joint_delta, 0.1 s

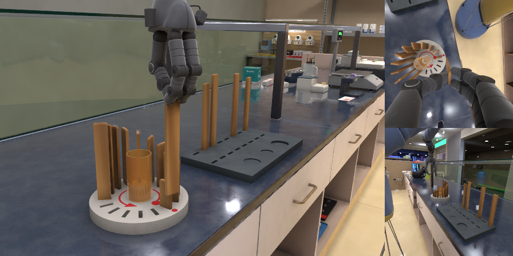R joints 128 -6 -104 96 -64 38 41, 578 296 297, -5 2 -100, -91 42 5, 2, tips 0 -12 175, 15 12 177, -15 13 177. Torso joints 615. Base. Camera 221 863 423, 46 -84 -28, -87 -49 2

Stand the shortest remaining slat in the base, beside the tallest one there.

R492469472425502515469498t500515493i500487495m500488495 B500500500
